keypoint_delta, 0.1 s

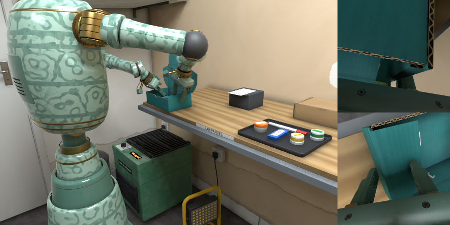R 29 314 1192, -21 92 34, -51 -40 76, 53. L -53 342 1375, 56 74 37, -54 -1 84, 9. Base. Camera 396, -2 31 95, 100 5 0

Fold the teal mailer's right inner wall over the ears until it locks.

R480501520546497463546534461 L501502500503503491493503506 B500500500
